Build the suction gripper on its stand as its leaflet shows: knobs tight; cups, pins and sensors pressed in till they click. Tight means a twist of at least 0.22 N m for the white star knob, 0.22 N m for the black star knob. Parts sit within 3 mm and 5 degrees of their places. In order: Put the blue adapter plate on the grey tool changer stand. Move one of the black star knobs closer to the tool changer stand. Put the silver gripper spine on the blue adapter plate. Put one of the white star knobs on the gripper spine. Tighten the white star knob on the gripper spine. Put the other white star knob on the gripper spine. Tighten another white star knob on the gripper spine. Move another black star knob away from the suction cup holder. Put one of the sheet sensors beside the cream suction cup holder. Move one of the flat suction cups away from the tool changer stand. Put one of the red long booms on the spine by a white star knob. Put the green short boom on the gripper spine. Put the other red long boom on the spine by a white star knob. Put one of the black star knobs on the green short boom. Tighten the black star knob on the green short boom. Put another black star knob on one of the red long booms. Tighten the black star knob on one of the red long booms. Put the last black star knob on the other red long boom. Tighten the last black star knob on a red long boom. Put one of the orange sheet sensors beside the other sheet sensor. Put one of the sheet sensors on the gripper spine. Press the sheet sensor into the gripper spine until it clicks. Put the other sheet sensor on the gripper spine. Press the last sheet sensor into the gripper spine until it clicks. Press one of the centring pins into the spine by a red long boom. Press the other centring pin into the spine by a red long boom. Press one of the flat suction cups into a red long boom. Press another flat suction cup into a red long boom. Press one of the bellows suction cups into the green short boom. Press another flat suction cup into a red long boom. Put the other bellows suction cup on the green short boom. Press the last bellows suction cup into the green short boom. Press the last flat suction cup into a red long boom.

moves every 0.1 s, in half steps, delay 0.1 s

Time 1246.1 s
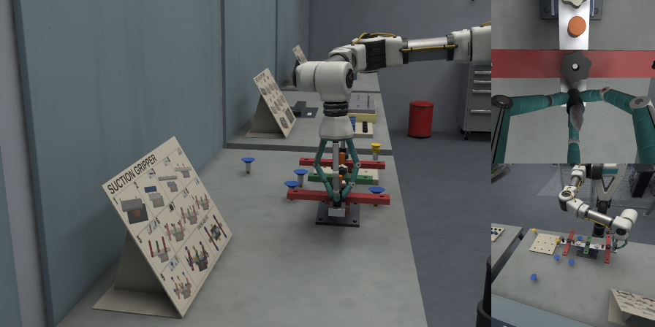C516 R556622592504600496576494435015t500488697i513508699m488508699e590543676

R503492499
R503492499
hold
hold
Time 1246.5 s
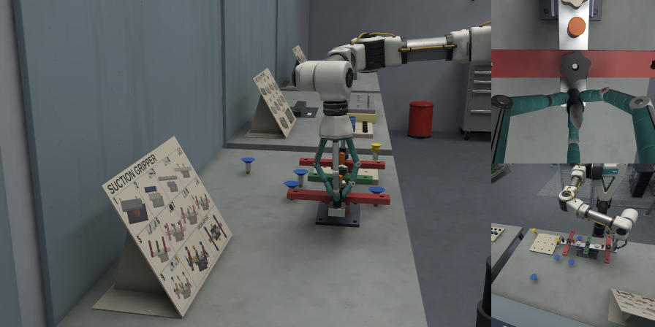C516 R557622592504600496576494435015t500488697i513508699m488508699e590542676

Rt500514495i481489492m519488492
Rt500499500i500500501m501500500
R501492498i501500500m499500500
Rt500499500i501501500m499501500
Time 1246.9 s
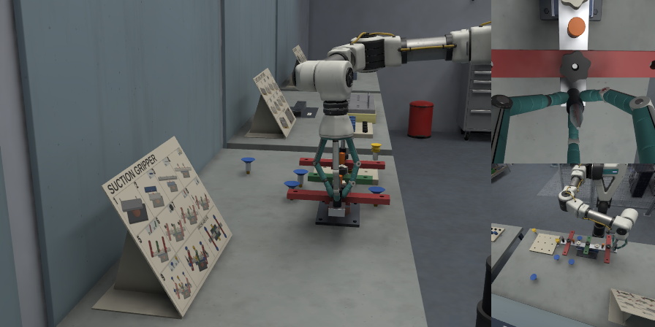C516 R557621592504600496576494435018t500486698i514509700m487509700e590542676

Rt500499500i501501499m499500499
R502498496t500498499i502501499m499501499
Rt500492501i505503500m494503500
hold
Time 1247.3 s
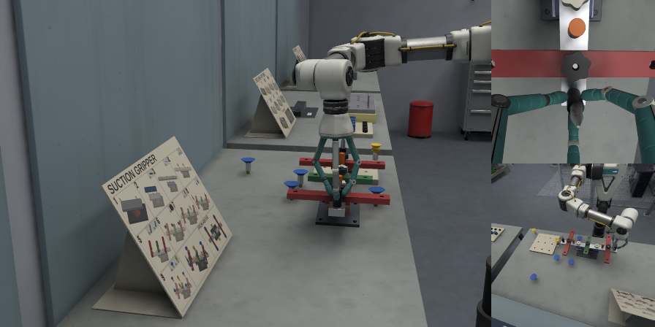C516 R556621592504600496576494435022t500484697i516510699m485510699e590542676

Rt500494502
Rt500497501
R504500497i501500500
R504502497
Rt500499500
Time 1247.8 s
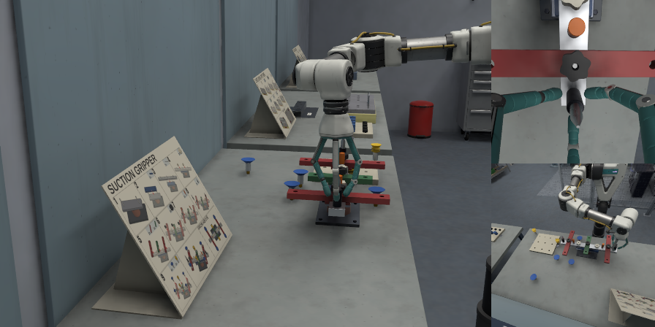C516 R557621592504600496576494435035t500476699i521512699m479512699e590542676

hold
R501498498
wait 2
R501470498t500494500i505503500m494503500
R501442498500502500500t500489500i510506500m490506500
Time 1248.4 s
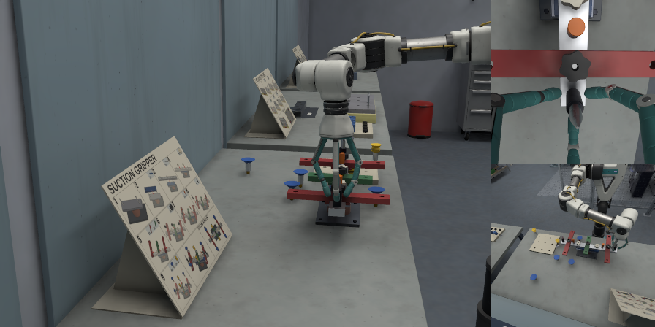C516 R557621592504600496576494435036t500475699i521512699m479512700e590542676

R499408506502508501500t500487500i511507500m488506500
R497398523502514501500
R488418559504520502500i504502500
R481454596502522501500m499501500
